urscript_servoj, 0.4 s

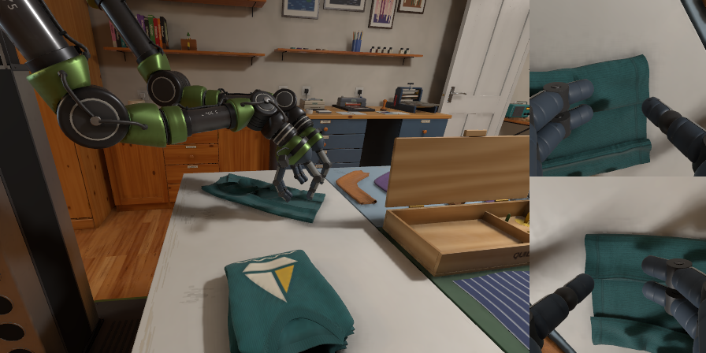R joints -25 16 79 -43 -64 -121, 620 -65 66, 18 -9 -98, -89 42 -20, 39, tips 0 -28 145, 12 28 147, -12 28 146. L joints -11 25 66 33 -49 135, 688 41 65, 14 -14 -98, 72 -67 19, 40, tips 0 29 145, 12 -28 146, -12 -28 147. Torso joints 690. Base. Camera 445 -666 362, 13 92 -37, 99 -13 3
servoj([-0.4425, 0.2720, 1.3827, -0.7446, -1.1160, -2.1096]) # right
rq_move(176) # right
set_thumb([0.000, -0.028, 0.145]) # right
set_index([0.012, 0.028, 0.147]) # right
set_middle([-0.012, 0.028, 0.146]) # right
servoj([-0.1924, 0.4286, 1.1519, 0.5828, -0.8581, 2.3610]) # left
rq_move(175) # left
set_thumb([0.000, 0.029, 0.145]) # left
set_index([0.012, -0.028, 0.146]) # left
set_middle([-0.012, -0.028, 0.147]) # left
set_torso([0.690])
set_base([0.000, 0.000, 0.0000])

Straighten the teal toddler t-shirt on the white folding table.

servoj([-0.4431, 0.2734, 1.4537, -0.7229, -1.1702, -2.1624]) # right
servoj([-0.1937, 0.4236, 1.2323, 0.5490, -0.9210, 2.4143]) # left
set_middle([-0.012, -0.028, 0.146]) # left
set_torso([0.666])
